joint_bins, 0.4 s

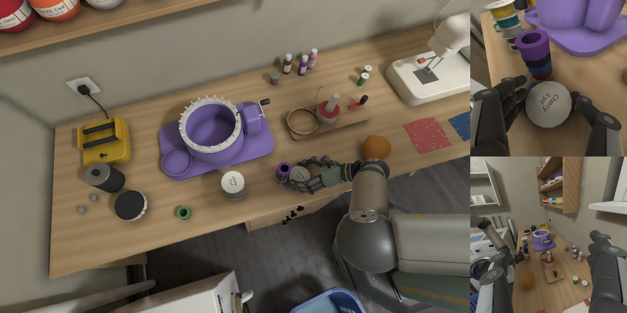R joints 23 34 5 120 -70 14 152, 517 -97 463, 30 95 -7, 95 -30 -1, 126, tips 0 -75 145, 23 74 147, 0 74 147, -23 74 147. L joints 35 65 -92 107 -2 -91 -142, 412 492 30, 37 75 -55, 81 -55 -19, 70, tips 0 45 145, 23 -43 147, 0 -43 147, -23 -43 147. Torso joints 791. Camera 207 730 834, 39 -4 -92, -27 -96 -7

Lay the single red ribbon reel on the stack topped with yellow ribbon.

128 128 128 128 128 128 128 255 128 128 128 128 128 128 128 128 128 128 128 128 128 128 128 128 128 128 128 115 128 124 127 128 135 127 128 135 127 128 133 127 128
